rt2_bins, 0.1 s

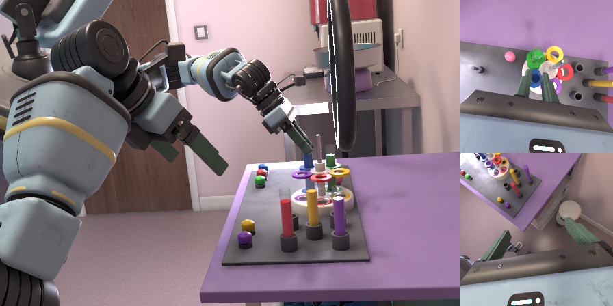R 428 -153 278, 39 47 -79, 77 -64 0, 110. L 557 366 143, 57 -2 -82, -5 -100 -1, 21. Camera 641 -867 482, -21 94 -26, 98 19 -11

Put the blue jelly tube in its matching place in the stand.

0 128 128 128 128 128 128 0 128 128 127 129 128 128 215
